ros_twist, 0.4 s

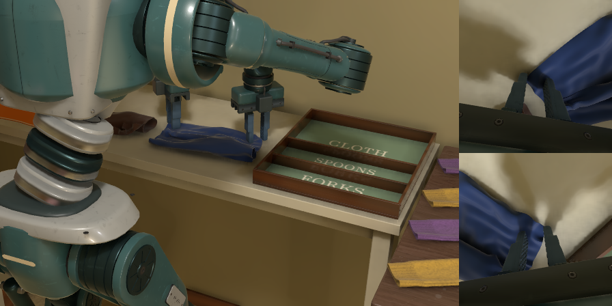R 466 -177 14, 0 -1 -100, 70 -71 1, 25. L 463 34 13, -1 0 -100, -72 -70 0, 25. Base. Camera -886 -650 719, 82 33 -46, 38 -93 1

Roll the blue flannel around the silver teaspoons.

right_twist: {linear: {x: -0.007, y: 0.010, z: 0.001}, angular: {x: 0.00, y: 0.00, z: 0.00}}
right_gripper: {position: 0.020}
left_twist: {linear: {x: -0.007, y: -0.009, z: 0.000}, angular: {x: 0.00, y: 0.00, z: 0.02}}
left_gripper: {position: 0.019}
cmd_vel: {linear: {x: 0.000, y: 0.000}, angular: {z: 0.000}}
